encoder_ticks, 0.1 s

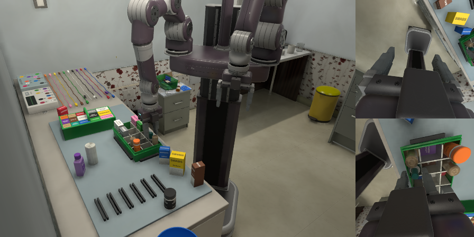R joints 10 42 44 105 0 -11 -61, 310 -234 92, 0 0 -100, 77 -64 0, 36. L joints -18 9 28 119 0 23 18, 336 100 299, 0 0 -100, 0 -100 0, 94. Torso joints 872. Base. Camera 1185 134 718, -83 -24 -50, -28 96 2
2164,2532,2543,3237,2051,1927,1355,36,1845,2151,2372,3403,2047,2315,2252,94,872,0,0,2048

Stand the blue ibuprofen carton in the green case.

2145,2473,2527,3279,2051,1960,1340,36,1846,2150,2372,3404,2047,2314,2251,94,872,0,0,2048
